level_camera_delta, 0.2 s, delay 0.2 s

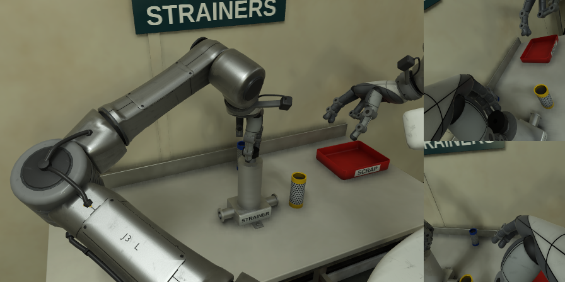R 301 348 725, -59 80 -13, -22 0 98, 83, tips 10 1 134, 25 100 136, 6 100 135, -11 43 71. L 82 385 677, 0 100 1, -22 1 -97, 38, tips 14 -21 134, 26 -75 136, 7 -75 136, -11 -44 71. Base. Camera 574, -1 47 88, 100 2 0

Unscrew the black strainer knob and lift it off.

R500500500500500500501t500500500i500500500m500500500r501500500 L500500499500500500478t504461488i497521494m499519492r500500495 B500500500
